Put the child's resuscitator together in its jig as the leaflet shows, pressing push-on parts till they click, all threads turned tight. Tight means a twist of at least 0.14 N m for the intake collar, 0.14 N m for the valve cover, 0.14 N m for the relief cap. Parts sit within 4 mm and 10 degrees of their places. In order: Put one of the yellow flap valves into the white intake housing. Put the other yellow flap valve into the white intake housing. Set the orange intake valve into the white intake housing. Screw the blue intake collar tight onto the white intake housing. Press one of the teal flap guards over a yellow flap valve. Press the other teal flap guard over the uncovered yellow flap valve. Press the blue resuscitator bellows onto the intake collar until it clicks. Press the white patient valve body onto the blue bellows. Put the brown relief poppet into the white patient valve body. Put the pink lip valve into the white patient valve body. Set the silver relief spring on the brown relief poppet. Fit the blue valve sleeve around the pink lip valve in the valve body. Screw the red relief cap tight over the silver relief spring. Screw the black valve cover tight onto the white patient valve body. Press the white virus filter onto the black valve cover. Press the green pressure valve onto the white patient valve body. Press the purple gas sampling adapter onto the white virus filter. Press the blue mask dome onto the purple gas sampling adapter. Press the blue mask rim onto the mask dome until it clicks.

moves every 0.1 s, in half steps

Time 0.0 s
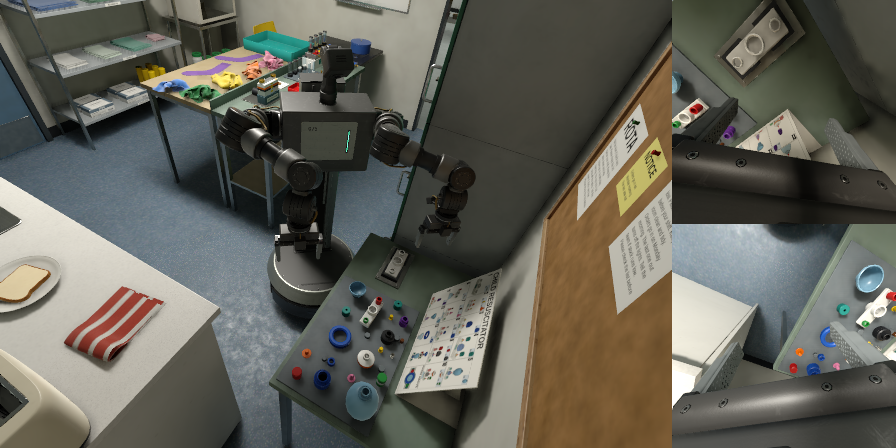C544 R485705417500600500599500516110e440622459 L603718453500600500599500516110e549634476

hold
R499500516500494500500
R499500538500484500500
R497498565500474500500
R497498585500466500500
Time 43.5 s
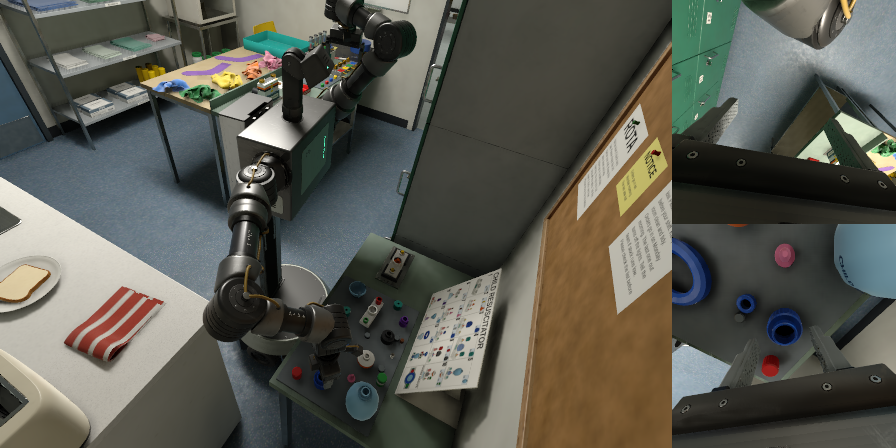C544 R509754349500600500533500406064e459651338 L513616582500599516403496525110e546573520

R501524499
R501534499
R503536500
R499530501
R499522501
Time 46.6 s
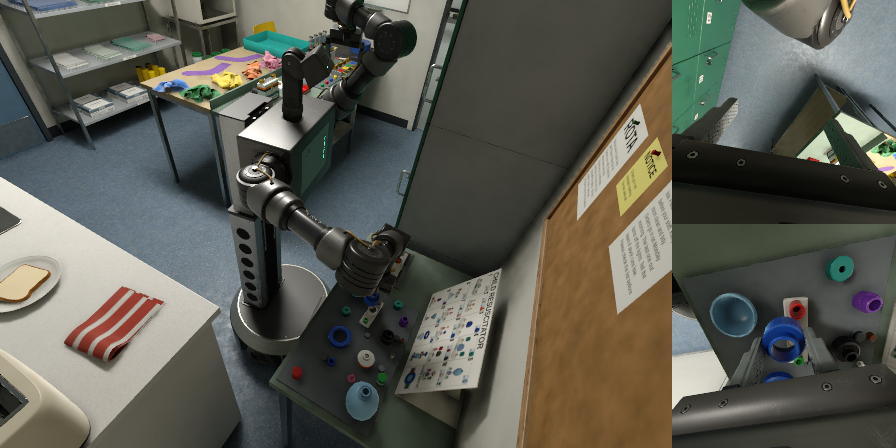C544 R551748416500600500592500460048e524650367 L513616582500599516403496525110e546573520

R564496600500462500500
R564496600501462499500
R562496602501462499500e562492599
R564498600500462500500
R564498598499464499500
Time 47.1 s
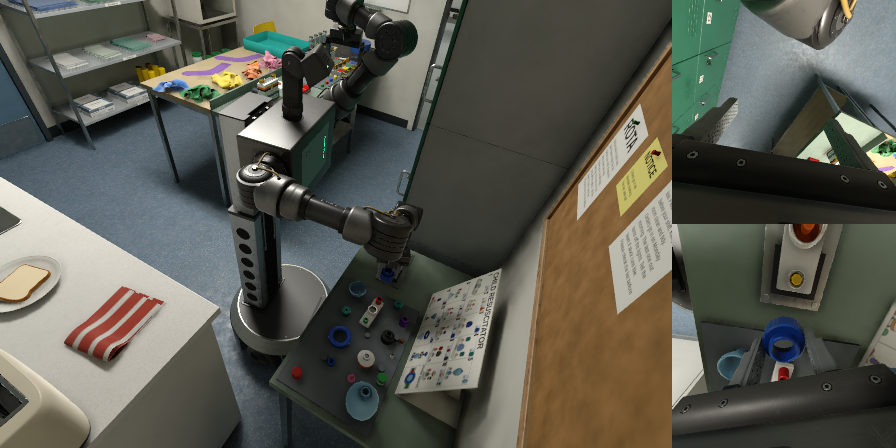C544 R567747442499600500600501492048e541649393 L513616582500599516403496525110e547573521

R564498600500464500500
R561498598501466499500
R557502590501470499500
R542510568501482499500
R527516544
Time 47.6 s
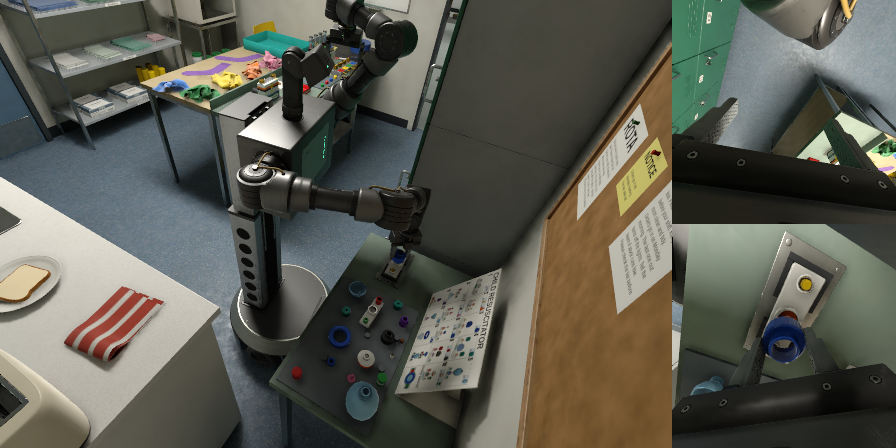C544 R581748464500600500599500516048e549650419 L513616583500599516403496525110e547573521

R513514518
hold
hold
hold
hold
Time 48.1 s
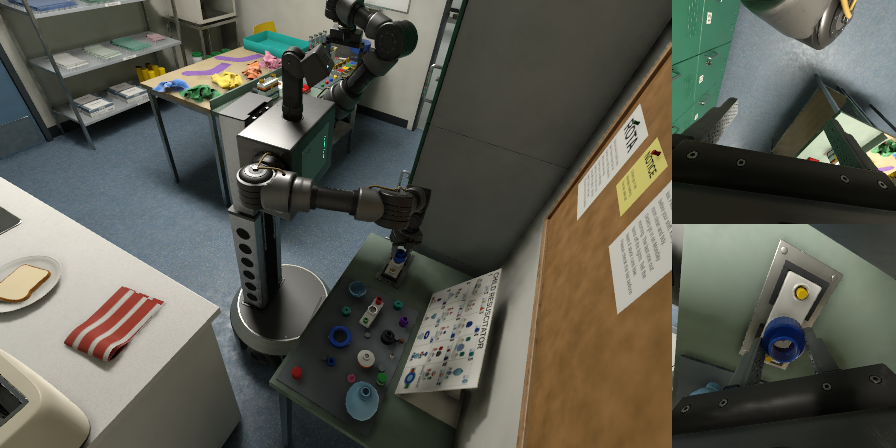C544 R582750465500600500599500516048e549652422 L513616582500599516403496525110e547573521

hold
R500512500
R497522500
R497528500
R500524500499506499500
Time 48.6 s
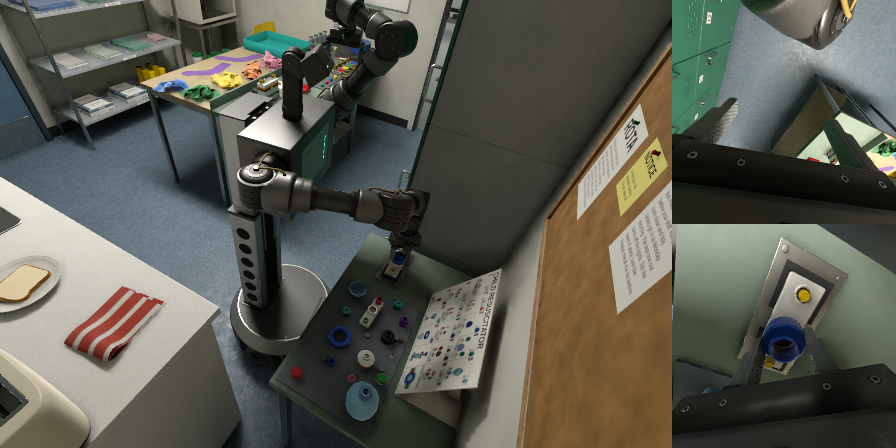C544 R582754465500600500599500516048e549654423 L513616582500599516403496525110e547573521

R500514500497542500500
R500504500500582500500
R500504500500604500500
R500504500500608500500
R500502500500610500500
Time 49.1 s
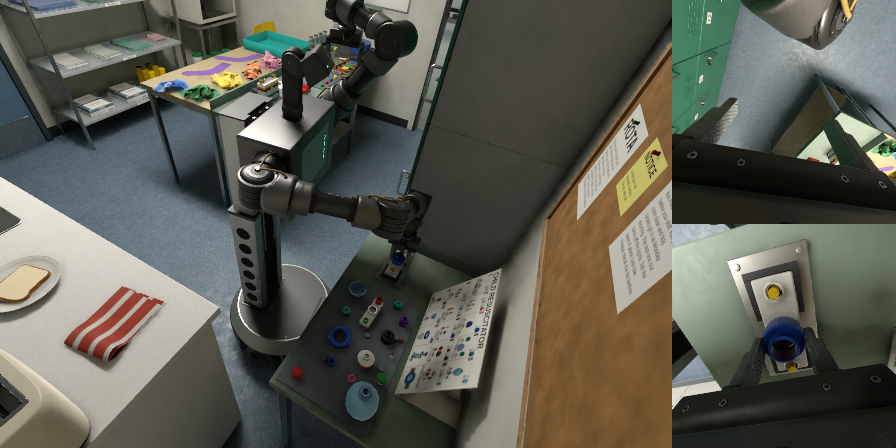C544 R582755466500600500583500444048e548660422 L513616582500599516403496525110e547573521

R499502499500610500500e499520496
R499502499500612500500e499510496
R499502499500608500500e500500497
R500502500500608500500e499502499
R500502500500608500500e499500499
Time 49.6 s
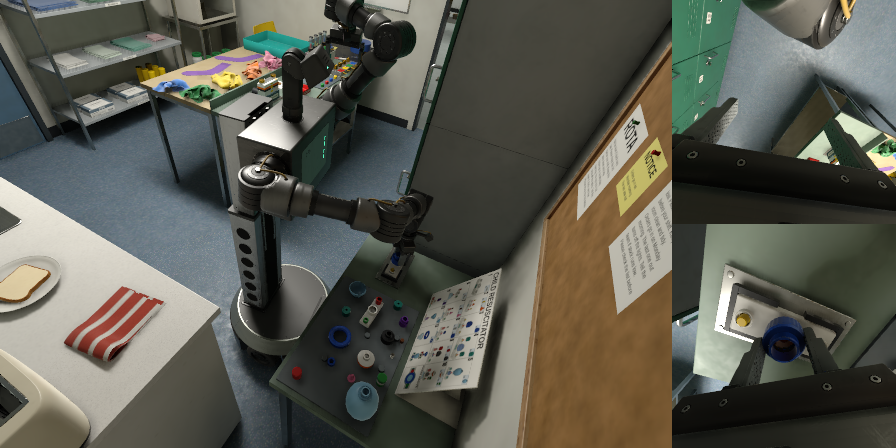C544 R582755465500600500501500400048e548663421 L513616582500599516403496525110e546574520

R500500500500610500500e499498499
R500500500500610500500e500500500
R500500500500610500500e501498501
R500500500500608500500
R500500500500608500500e501502501
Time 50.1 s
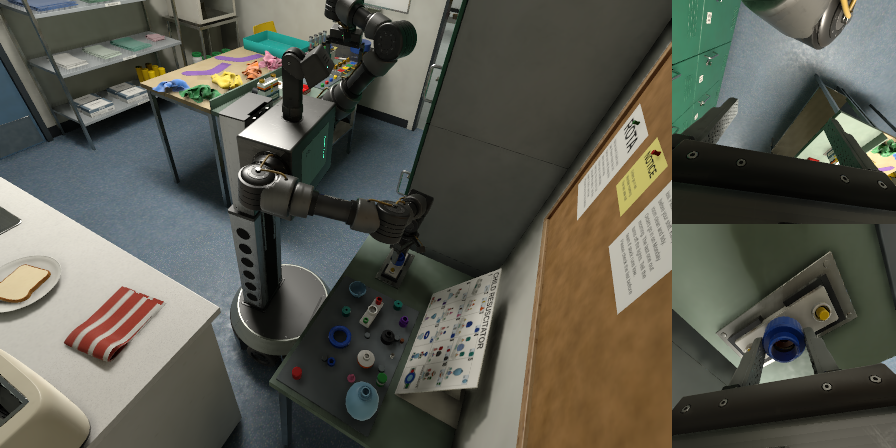C544 R582755465500600500419500442048e548663421 L513616582500599516403496524110e546573520

R500500500500608500500e500500500
R500500500500608500500e501496501
R499500501500608500500e500498500
R500500500500608500500e501500501
R500500500500608500500e500498500
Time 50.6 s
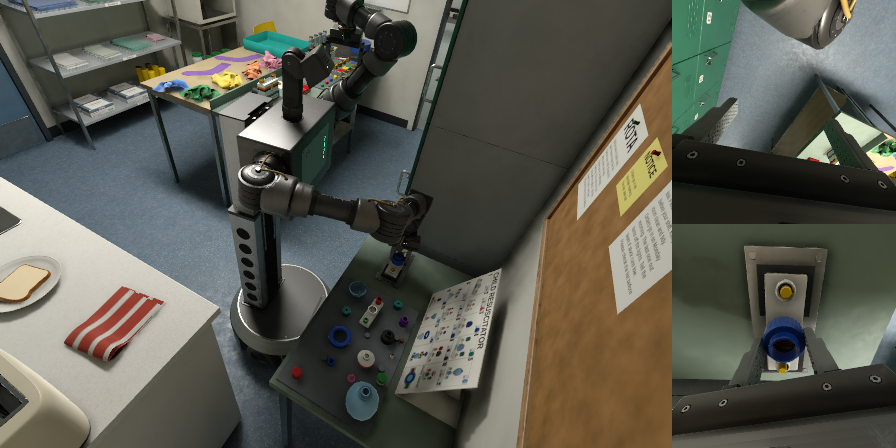C544 R582755465500600500406500533048e548663421 L513616582500599516403496525110e547573520

R500500500500608500500
R500500500500610500500e500502500
R500500500500610500500e500500500
R500500500500608500500e500496500
R500500500500608500500
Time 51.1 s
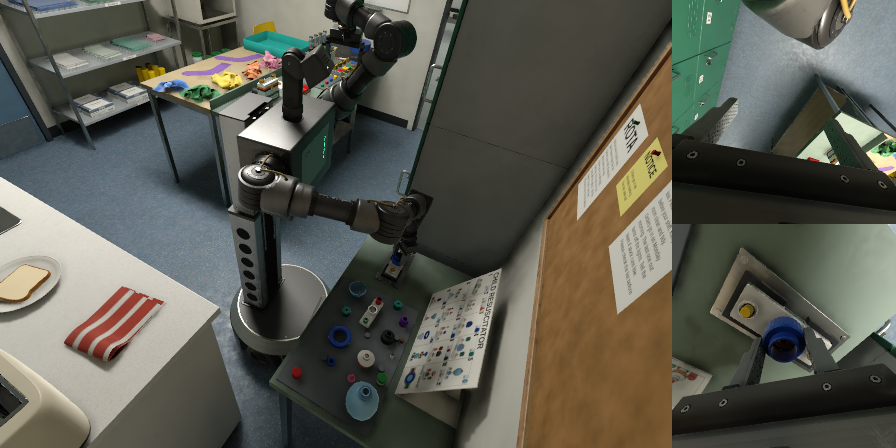C544 R582755465500600500473500596048e548663420 L513616582500599516403496525110e546573520

R500500500500602500500
R500500500500568500500
Re500500500
hold
R500500500500500500500
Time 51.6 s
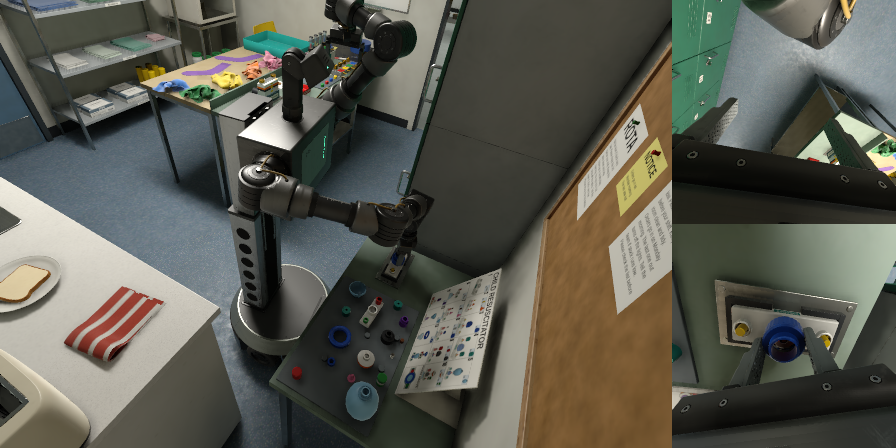C544 R582755465500600500512500599048e548666420 L513616582500599516403496525110e546573520

hold
R500500500500500500511
hold
hold
hold
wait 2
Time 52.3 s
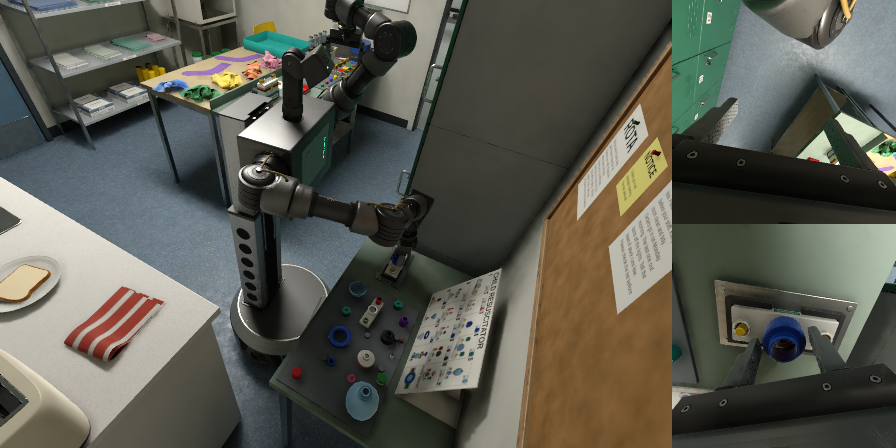C544 R582755465500600500512500599059e548666420 L513616582500599516403496525110e546573520

R499500499500476500500
R500500500500434500500
R500500500500402500500
R500500500500390500500e506470508
R500500500500388500500
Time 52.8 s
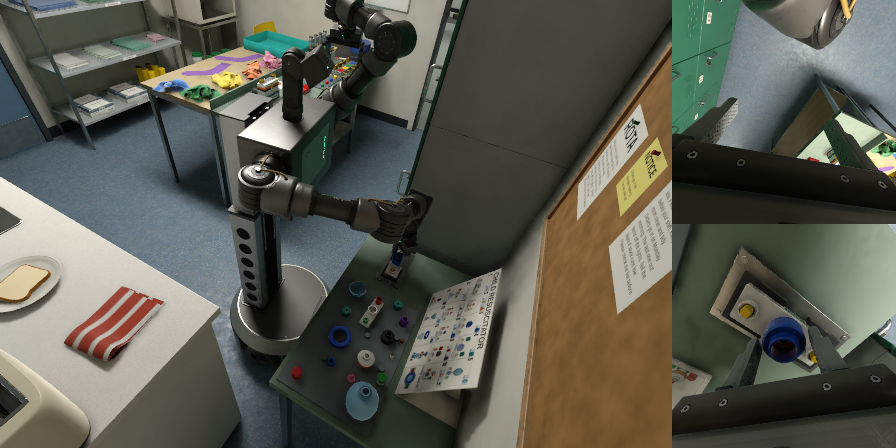C544 R582755465500600500455500589059e548662421 L513616582500599516403496525110e546573520

R500498500500386500500
R497500500500388500500
R499498499500388500500e504464513
R500500500500388500500
R500498500500386500500
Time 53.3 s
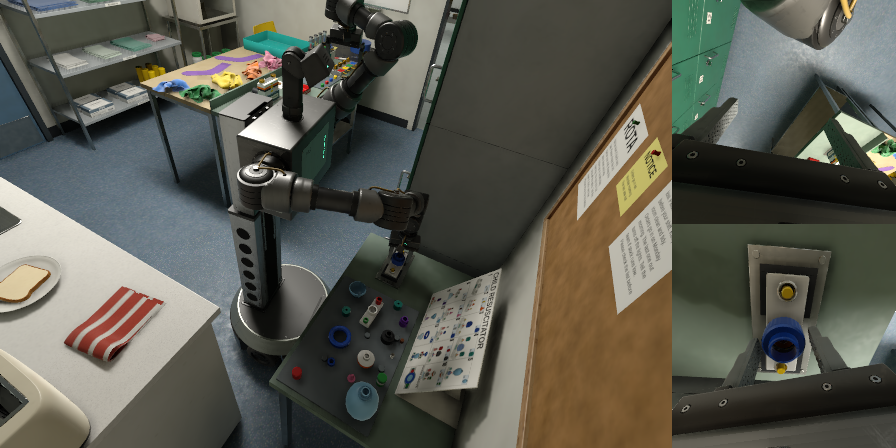C544 R582755465500600500401500510059e549654424 L513616582500599516403496525110e547573521

R500500500500388500500e501486507
R500500500500388500500e500496503
R500500500500388500500
R500498500500388500500e501496504
R500498500500386500500e501504499
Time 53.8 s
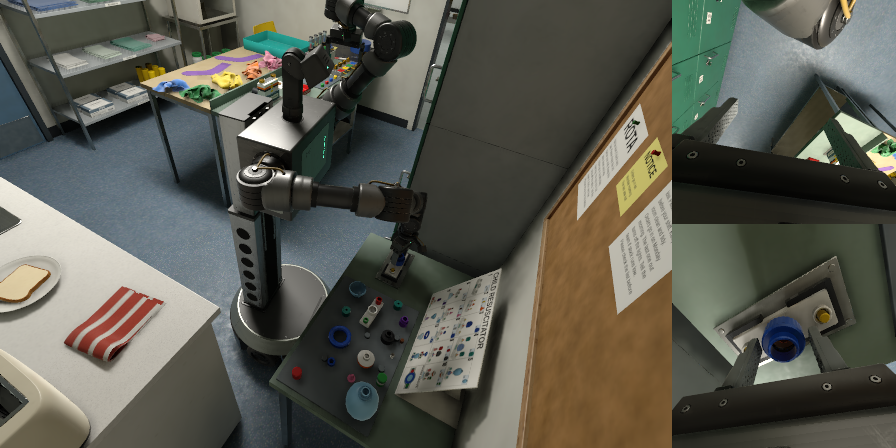C544 R582755465500600500437500422059e549651426 L513616582500599516403496525110e546573520

R500500500500388500500e500506497
R500500500500386500500e499502499
R500500500500386500500e499504499
R500500500501388501500e499504499
R501500499500388500500
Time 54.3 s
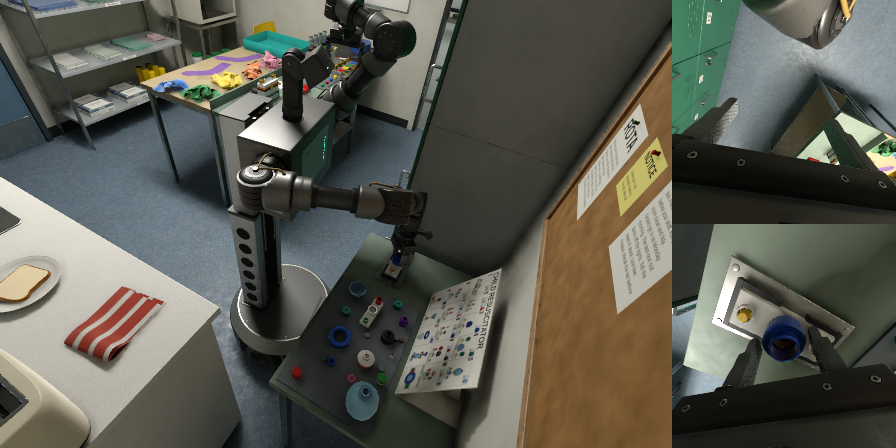C544 R582755465499600500532500405059e549652425 L513616582500599516403496525110e546573520

R500502500500388500500e500498503
R499500501500388500500e500506497
R499500499501388501500e500506494
R501498499500386500500e497498500
R501500499500386500500e500502500
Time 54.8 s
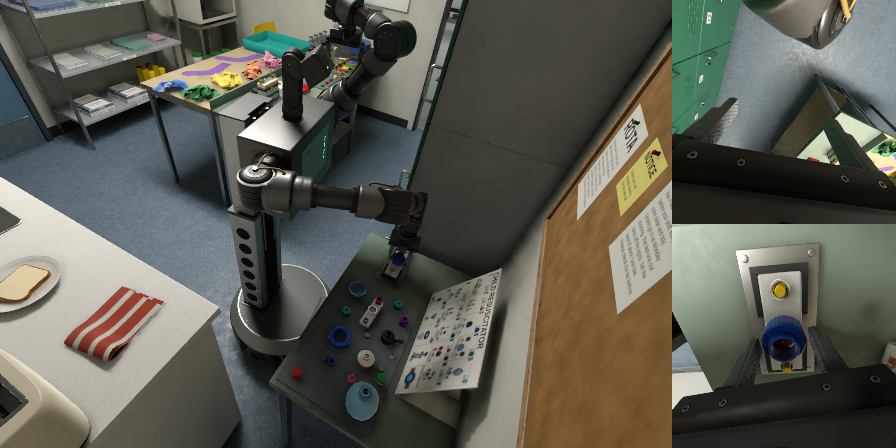C544 R582755465500600500597500475059e549652426 L513616582500599516403496525110e546573520

R499498501500388500500e501496501
R500500500500388500500e499494501
R500500500500386500500
R500500500500410500500
R500498500500452500500
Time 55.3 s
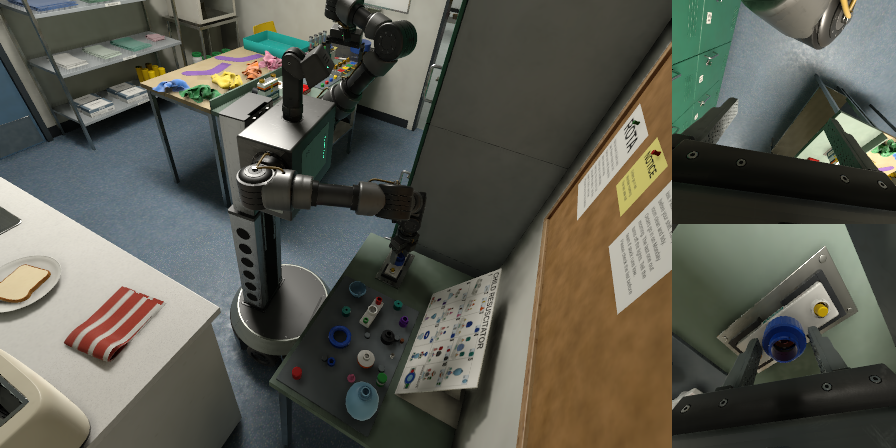C544 R582755465500600499576500564059e550649427 L513616582500599516403496525110e546573520

R500500500
hold
R499500499500500500460
R500500500500500500460
R500500500500500500460
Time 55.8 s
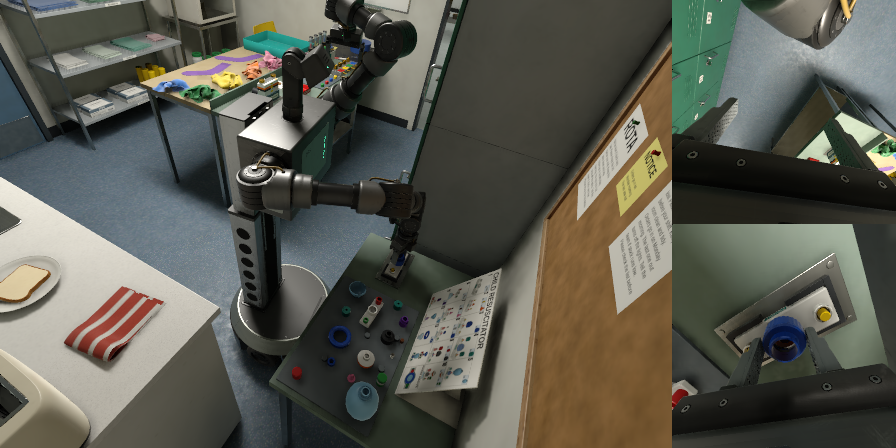C544 R582755465500600500573500569050e550648427 L513616582500599516403496525110e546573520

R500500500500500500490
R500500500500526500490
R500500500500568500490
R500500500500602500500
R500500500500614500500
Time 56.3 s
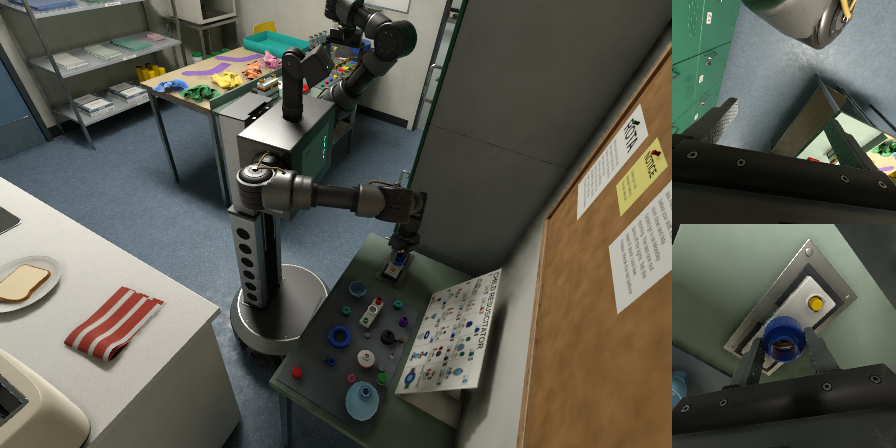C544 R582755465500600499594500534049e549652425 L513616582500599516403496525110e546573520

R500500500500616500500
R500500500500616500500
R500500500500616500500
R500500500500616500500
R500500500500618500500
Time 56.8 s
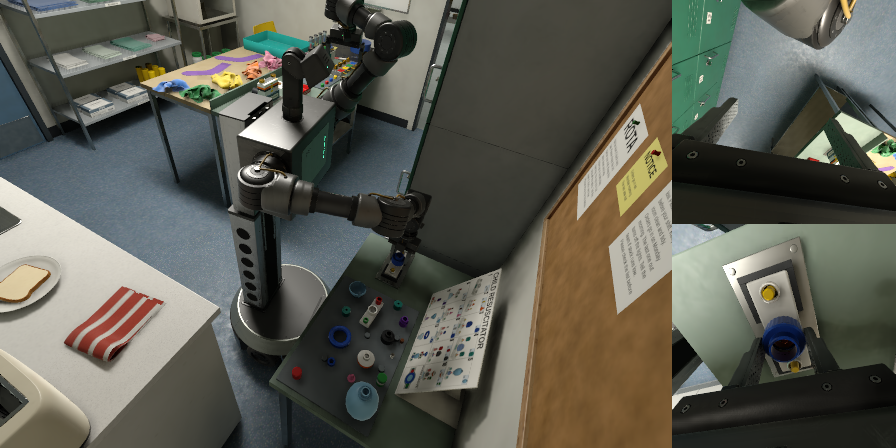C544 R582755465499600500578500437049e549660422 L513616582500599516403496525110e546573520

R500500500500616500500e497522494
R500500500499616499500e497512497
R500500500499614499500e500502500
R500500500500616500500e499504496
R500500500500616500500e499500496
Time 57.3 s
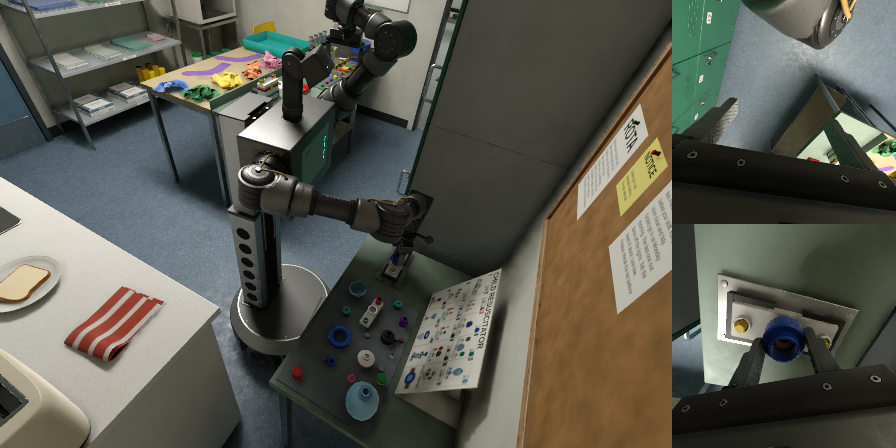C544 R582755465499600500487500401049e548663421 L513616582500599516403496524110e546573520

R500500500500616500500e501500501
R500500500500616500500e500500500
R500500500500616500500e501500501
R500500500499616499500e500502500
R500500500500616500500e501502501
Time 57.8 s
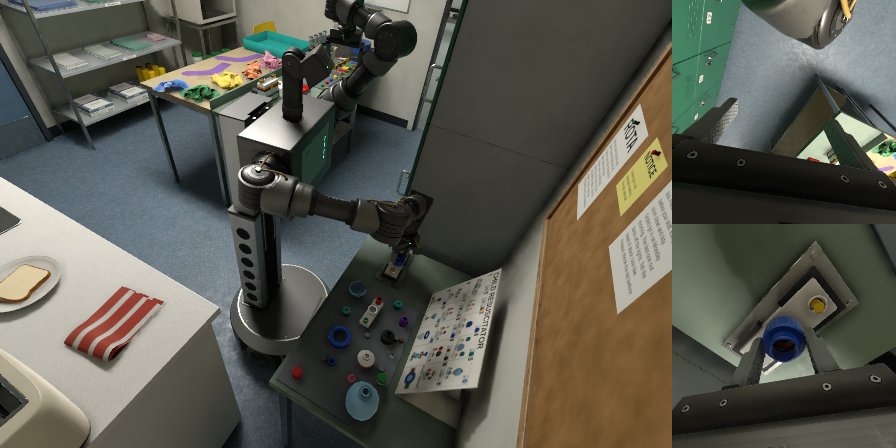C544 R582755465500600500409500460049e548664421 L513616582500599516403496524110e546573520

R500500500500616500500e500500500
R500500500500618500500e500502500
R500500500500616500500e501500501
R499500499500616500500e501496501
R499500499500616500500e501500501
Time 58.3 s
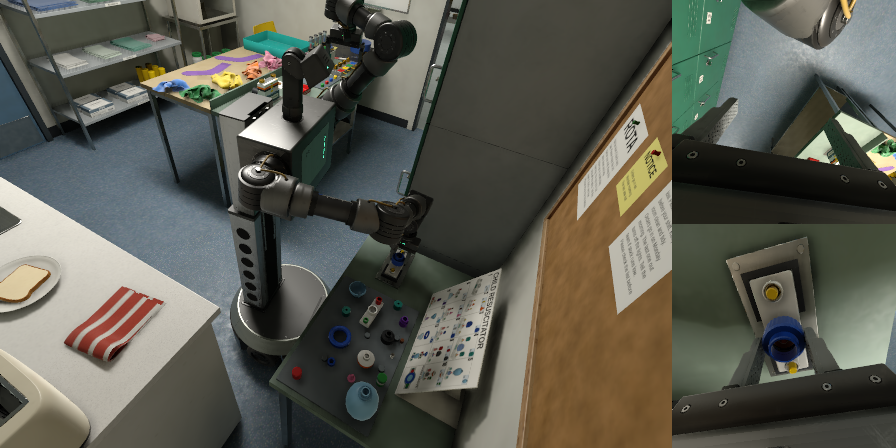C544 R582755465500600500418500557049e548663420 L513616582500599516403496525110e546573520

R500500500500616500500e500498500
R500500500500618500500e501506504
R500500500500618500500
R500500500500616500500
R500500500500592500500
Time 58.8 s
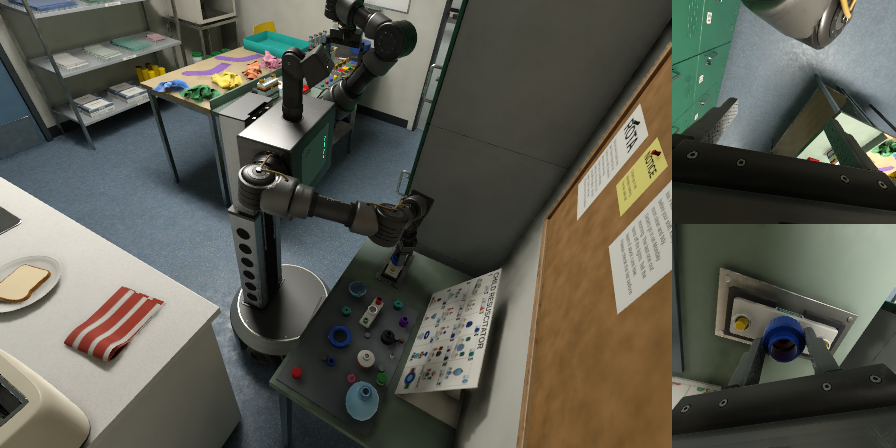C544 R582756465501600500506500600049e547667420 L513616582500599516403496525110e547573520

R500500500500550500500
hold
hold
R500500500500500500510
hold
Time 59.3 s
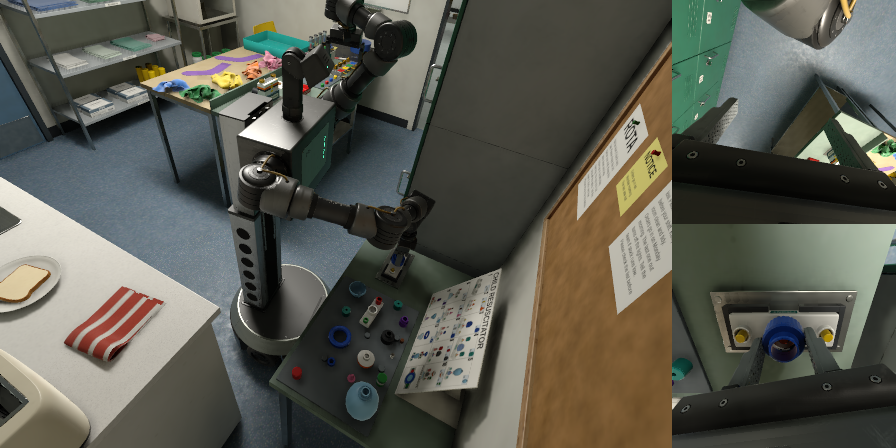C544 R582756465501600500528500596049e547669420 L513616582500599516403496525110e547573520

hold
hold
R500500500500492500500
R500500500500454500500e504482501
R500500500500412500500
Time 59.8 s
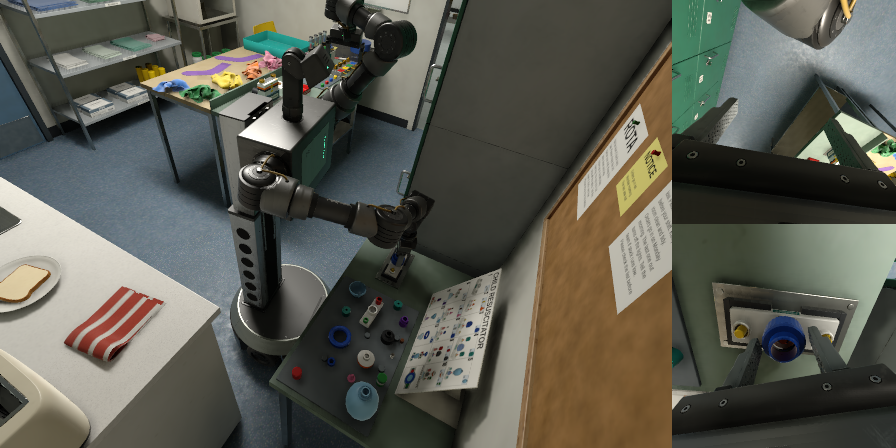C544 R582756465501600500507500600059e547667420 L513616582500599516403496525110e546573520

R499498499500390500500
R499498501500384500500
R500500500500386500500e506468508
R500500500500386500500
R500498500500384500500
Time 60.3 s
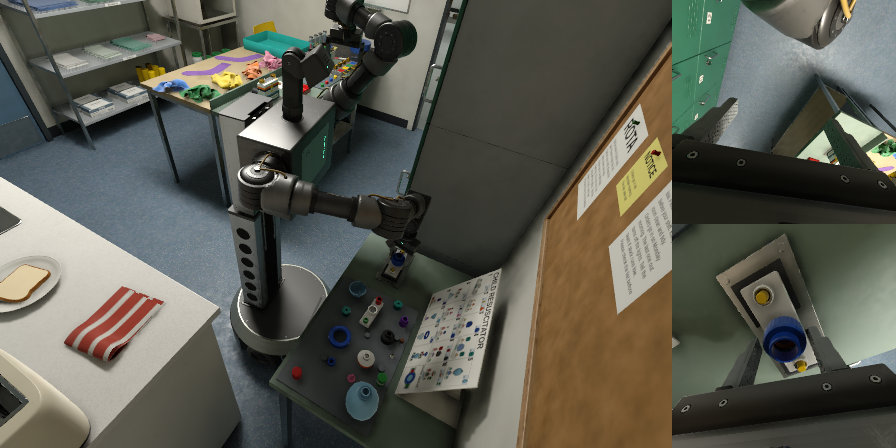C544 R582756465500600500419500559059e548660421 L513616582500599516403496525110e547573520

R499500501500384500500
R500500500500384500500e504464516
R500500500500386500500
R500498500500384500500e504478513
R500498500500386500500
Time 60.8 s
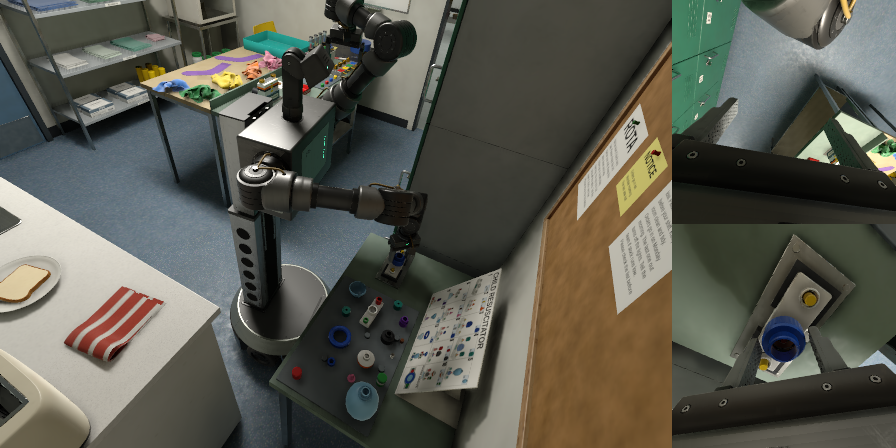C544 R582756466500600500408500462059e549652425 L513616582500599516403496525110e546573520

R500500500500384500500e500498503
R500500500500384500500e499506499
R499500499500386500500e499506496
R501498499500384500500e500498500
R500500500500384500500e500498503
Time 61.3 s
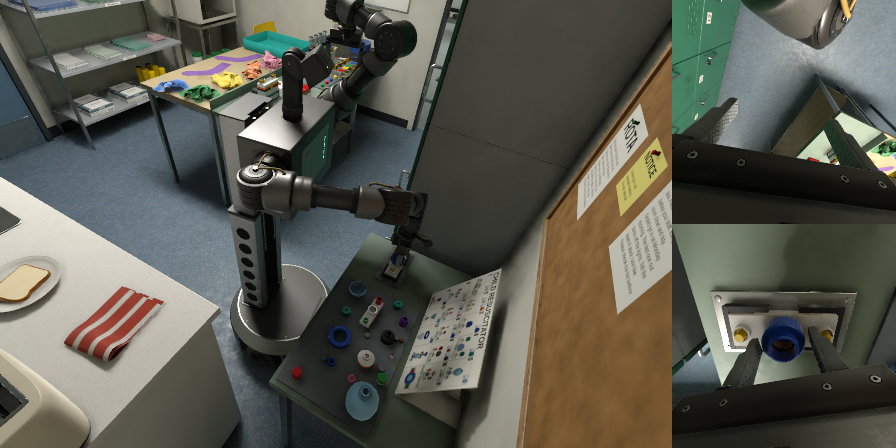C544 R582756465499600500484500401059e549652425 L513616582500599516403496525110e547573520

R500500500500384500500e501502501
R500500500500384500500e499504499
R500500500500386500500
R500500500500386500500e499498501
R500500500500384500500e499502499
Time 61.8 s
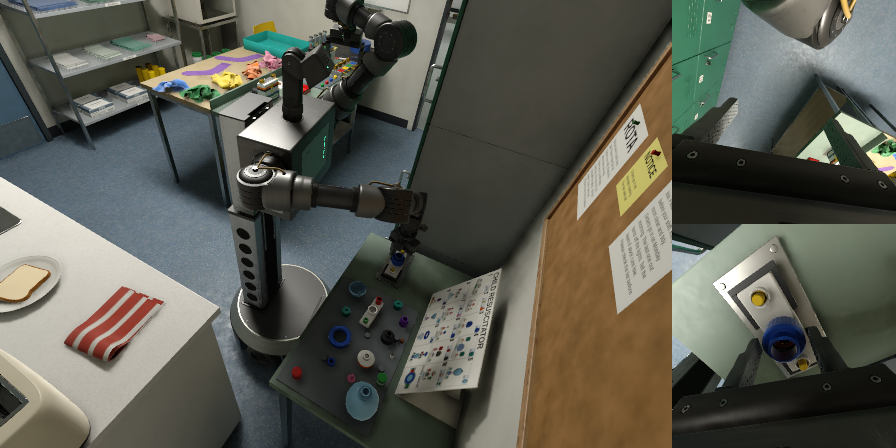C544 R582756465500600499576500435059e549651426 L513616582500599516403496525110e546573520

R499500499501384501500e500500497
R500500500500384500500e500500500
R500500500500384500500e499502499
R500500500500386500500e501504499
R500498500501384501500e501494501
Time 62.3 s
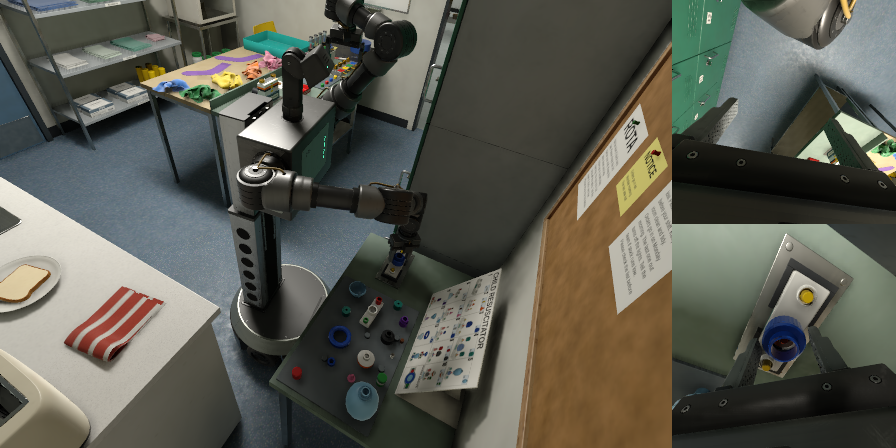C544 R582756465500600499595500531059e549652426 L513616582500599516403496525110e546573520

R500500500500392500500
R500500500500430500500
R499500501500470500500
hold
R500500500500500500460
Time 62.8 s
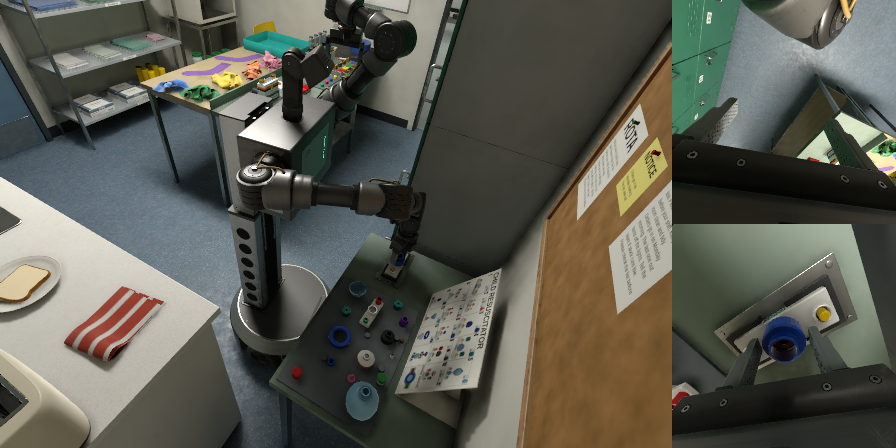C544 R582756465500600500574500567059e550649427 L513616582500599516403496525110e546573520

R500500500500502500460
R500500500500502500460
R500500500500500500490
R500500500500508500490
R500500500500546500490
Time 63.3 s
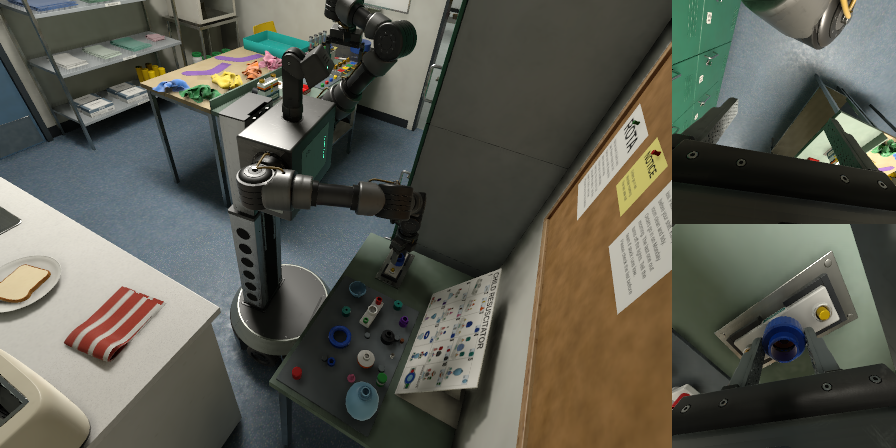C544 R582756466500600500577500563050e550650427 L513616582500599516403496525110e546573520

R500500500500588500500
R499500499500612500500
R500500500500614500500
R500500500500616500500
R500500500500614500500
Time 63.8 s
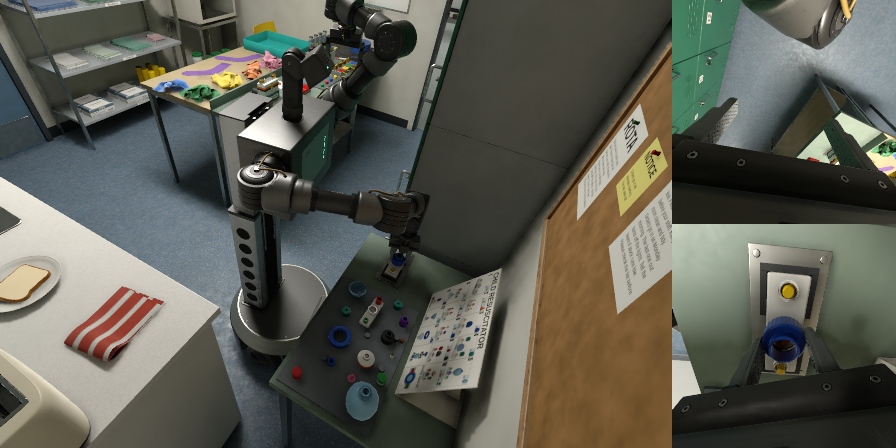C544 R582756465500600500596500472050e549657423 L513616582500599516403496525110e546573520

R500500500500616500500
R500500500500618500500
R500500500500614500500
R500500500499616499500e497514497
R500500500499616499500e500500500
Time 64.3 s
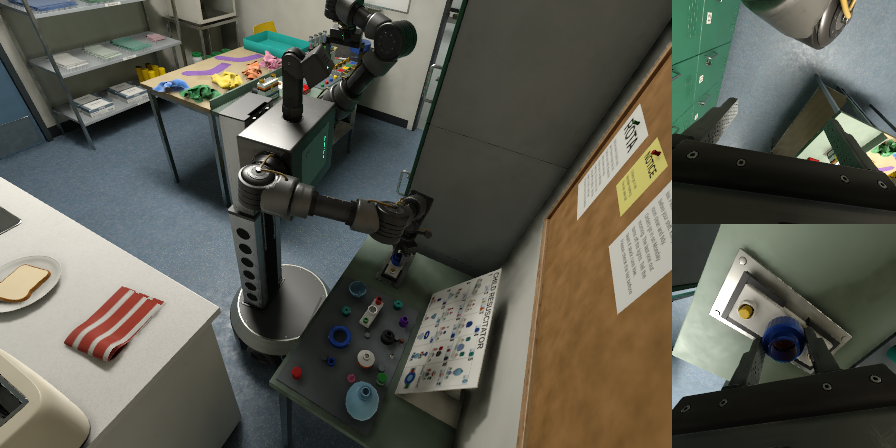C544 R582756465500600500525500403050e548664421 L513616582500599516403496525110e546573520

R500500500500616500500e501502501
R500500500500616500500e500500500
R500500500500616500500e500500500
R500500500500616500500e501500501
R500500500500616500500e501502501
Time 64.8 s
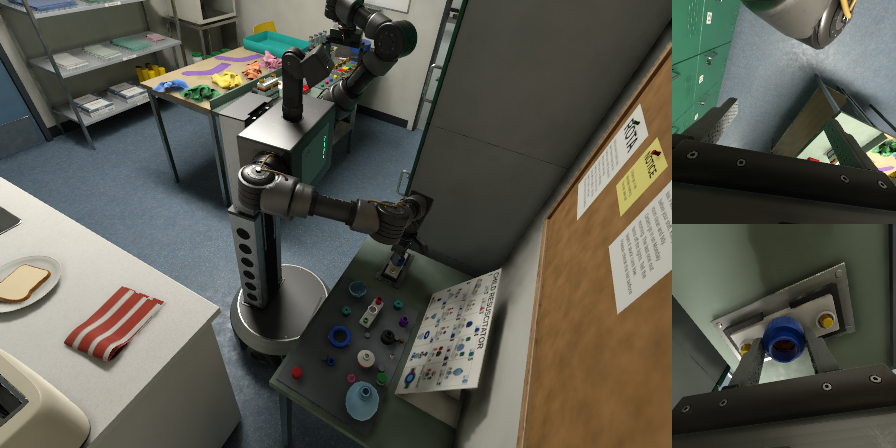C544 R582756465500600501431500428050e548664421 L513616582500599516403496525110e547573521

R500500500500616500500e501500501
R500500500500616500500e501498501
R500500500500614500500e501496501
R500500500500614500500e501500501
R500500500500618500500e501500501
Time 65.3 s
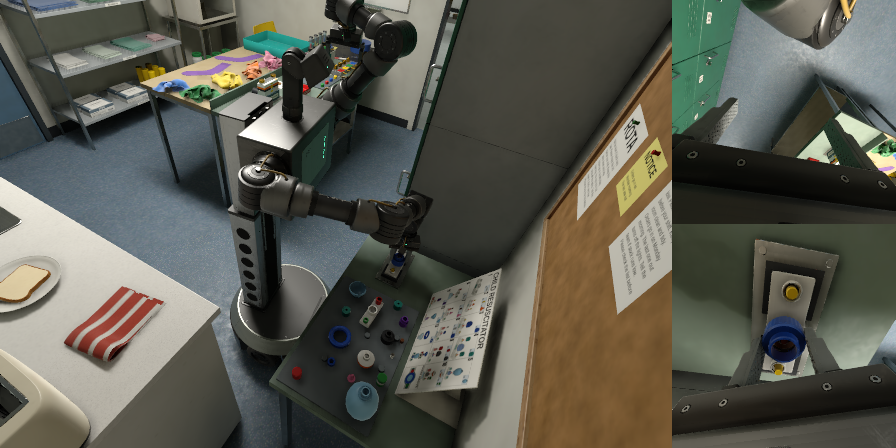C544 R582756465500600500402500521050e548664421 L513616582500599516403496524110e547573521

R500500500500618500500e500502500
R499500499500616500500e500502500
R500500500500616500500e499500499
R500500500500616500500e499502499
R500500500500616500500
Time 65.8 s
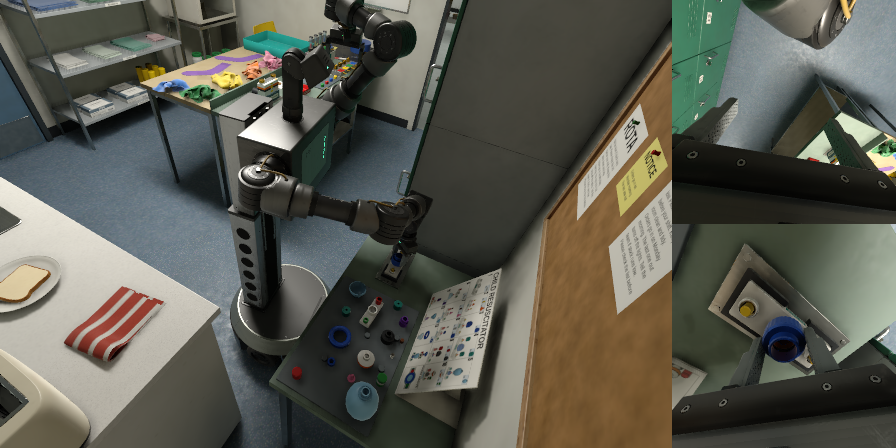C544 R582756465501600500468500595050e548664421 L513616582500599516403496525110e546574520

R500500500500616500500
R500500500500608500500
R500500500500572500500
hold
hold
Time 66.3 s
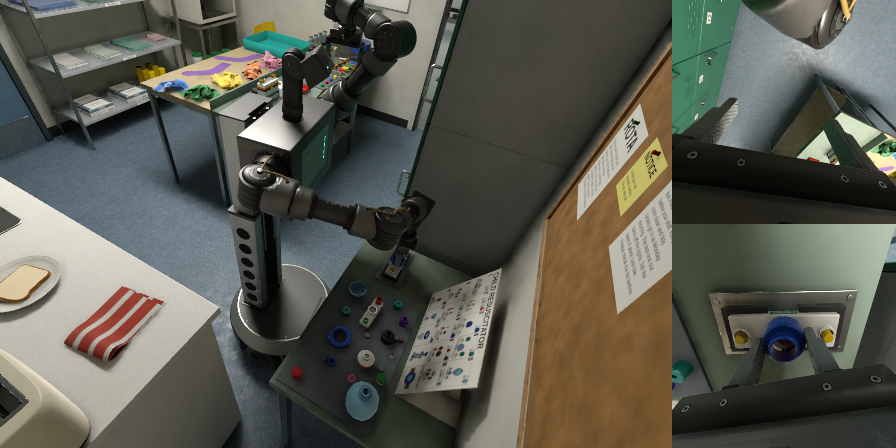C544 R582756466500600500529500596050e547670420 L513616582500599516403496525110e546573520

R499500499500500500500
hold
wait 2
R500500500500500500510
hold
hold
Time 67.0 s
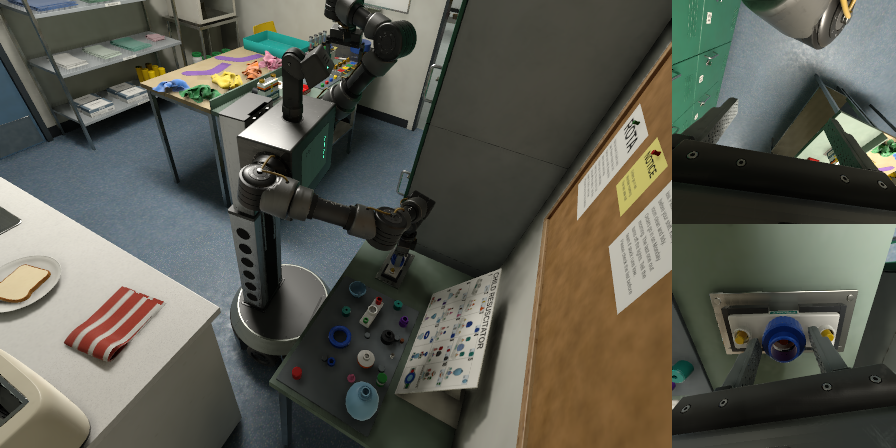C544 R582756465500600500529500596060e547670420 L513616582500599516403496525110e546573520

hold
R500498500500478500500
R500498500500440500500e504478501
R500498500500408500500
R500500500500398500500
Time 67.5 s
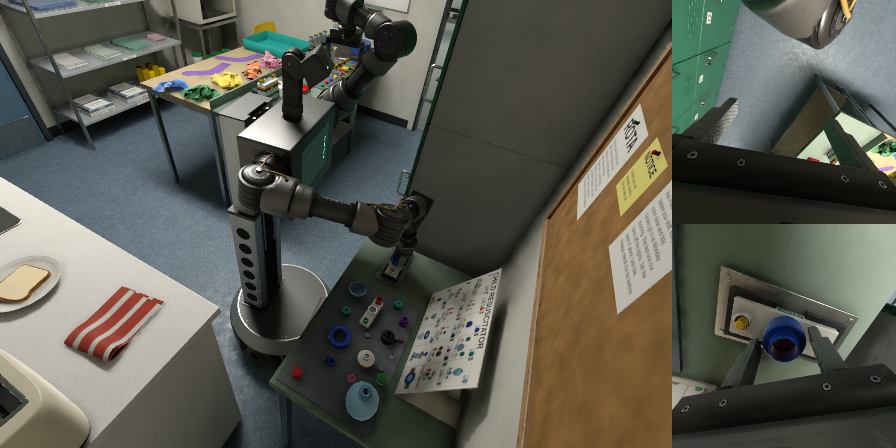C544 R582756465501600500485500599060e547666420 L513616582500599516403496525110e546573520

R500500500500396500500
R499500501500396500500
R500500500500396500500e506468508
R500500500500396500500
R500498500500398500500
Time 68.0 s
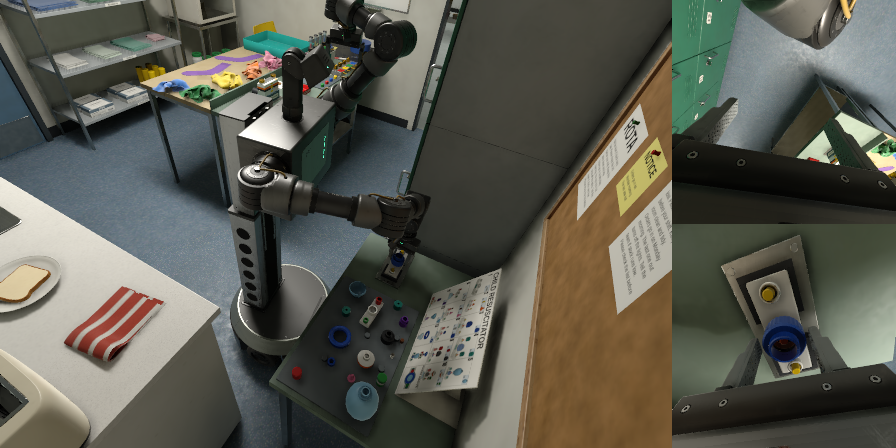C544 R582756465500600500412500547060e549659422 L513616582500599516403496525110e546573520

R500500500500398500500
R500500500500398500500
R500500500500396500500e504470516
R500498500500396500500
R500498500500396500500e501486507
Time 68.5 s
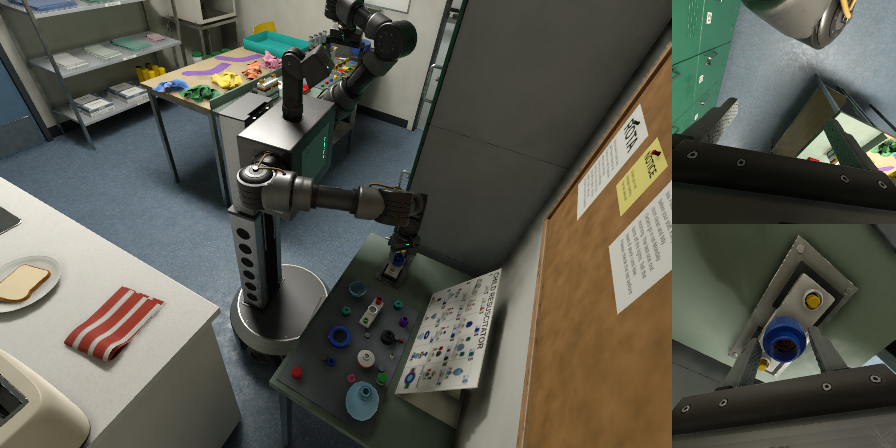C544 R582756465500600500409500459060e549652425 L513616582500599516403496525110e547573521

R500500500500396500500e500502500
R500500500500396500500e500504500
R499500499500418500500e500500500
R500500500500458500500
R500500500
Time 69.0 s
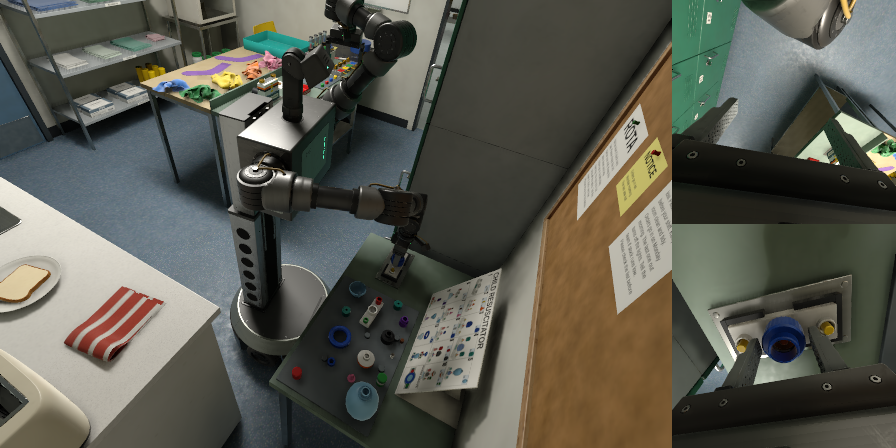C544 R582756465500600500452500412060e549653425 L513616582500599516403496525110e546573520

hold
R500500500500500500497
hold
hold
R500498500500500500497
hold
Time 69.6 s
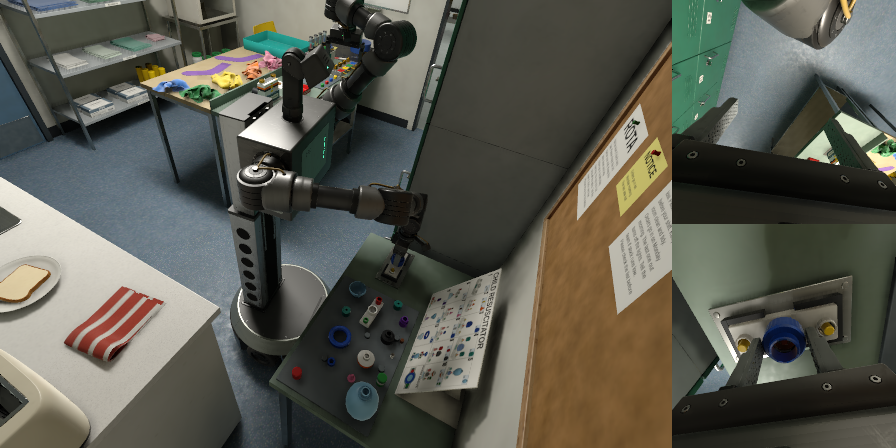C544 R582756465500600500453500412054e549652425 L513616582500599516403496525110e546573520

R500500500500500500497
hold
R499500501500500500497
hold
hold
R500500500500524500500
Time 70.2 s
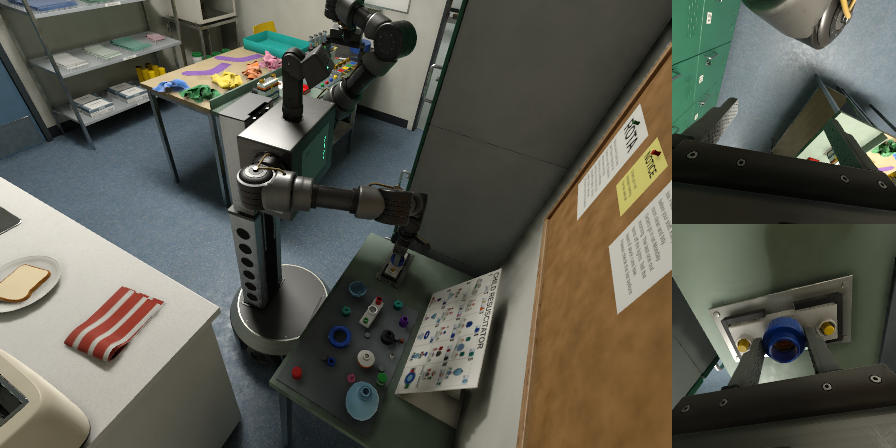C544 R582756465500600500453500412050e549652425 L513616582500599516403496525110e546573520

R500500500500566500500
R499500499500600500500
R499500499500612500500
R500500500500612500500
R500500500500612500500
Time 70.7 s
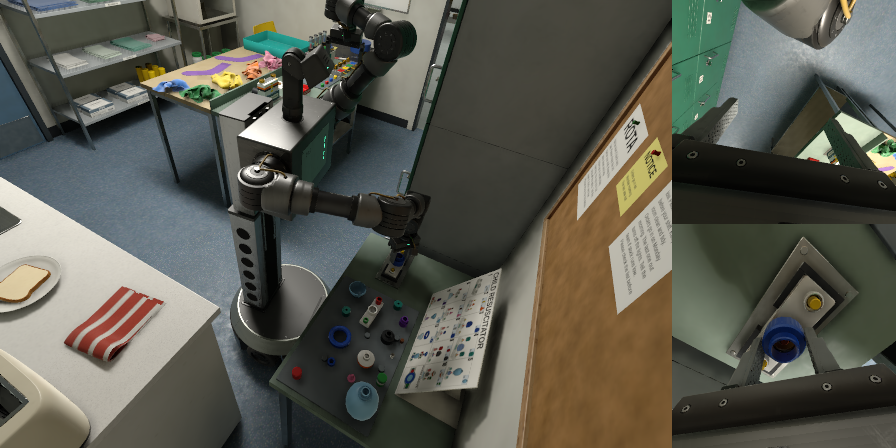C544 R582756465500600500404500472050e549660422 L513616582500599516403496525110e546573520

R500500500500612500500
R500500500500612500500e494522492
R500500500500612500500e499508499
R500500500500612500500e499502499
R500500500500612500500e500502500
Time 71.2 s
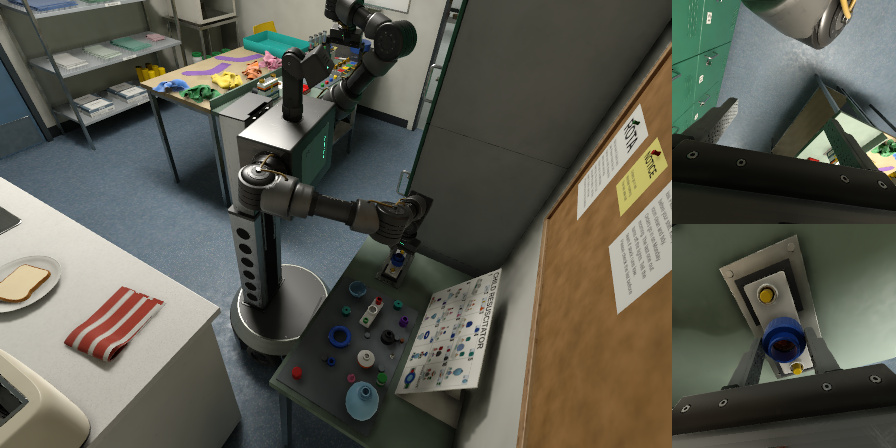C544 R582756465500600500424500565050e548664421 L513616582500599516403496525110e546573521

R500500500500612500500e501498501
R500500500500600500500
R500500500500580500500e499504499
R500500500500564500497
R501500499500558500500
